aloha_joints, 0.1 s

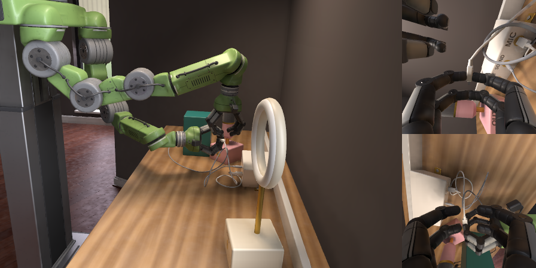R joints -6 48 45 19 125 149 -70, 655 -109 944, -5 9 -99, -96 -29 2, 26, tips 18 -21 130, 18 21 131, -18 21 131, -18 -21 131. L joints -42 -5 59 34 72 69 -102, 653 -32 903, 96 29 -2, 1 -11 -99, 4, tips 17 10 130, 18 -10 130, -18 -5 128, -18 5 129. Torso joints 605. Base. Camera 648 -1212 1292, -6 95 -30, 100 8 4
[-0.741, -0.089, 1.036, 0.602, 1.248, 1.212, -1.783, 0.03, 0.017, 0.010, 0.130, 0.018, -0.010, 0.130, -0.018, -0.005, 0.128, -0.018, 0.005, 0.129, -0.113, 0.829, 0.781, 0.333, 2.174, 2.609, -1.215, 0.20, 0.018, -0.021, 0.130, 0.018, 0.021, 0.131, -0.018, 0.021, 0.131, -0.018, -0.021, 0.131, 0.605, 0.000, 0.000, 0.000]

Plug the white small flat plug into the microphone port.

[-0.740, -0.088, 1.022, 0.605, 1.226, 1.207, -1.760, 0.00, 0.018, -0.008, 0.117, 0.018, 0.017, 0.109, -0.018, 0.019, 0.109, -0.018, -0.019, 0.108, -0.128, 0.837, 0.726, 0.383, 2.207, 2.577, -1.160, 0.21, 0.018, -0.021, 0.130, 0.018, 0.021, 0.131, -0.018, 0.021, 0.130, -0.018, -0.021, 0.131, 0.605, 0.000, 0.000, 0.000]
